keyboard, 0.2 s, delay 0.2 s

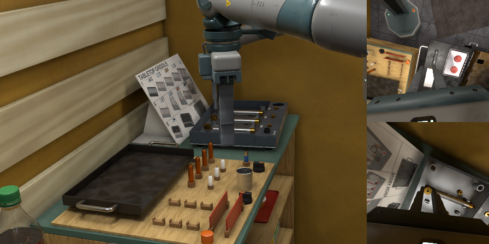R 116 601 2033, 0 100 0, 100 0 -4, 24. L 62 329 908, 0 100 0, 3 0 -100, 28. Base. Camera 1528, -2 31 95, 100 6 0

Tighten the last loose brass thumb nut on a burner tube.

R> e24 x24
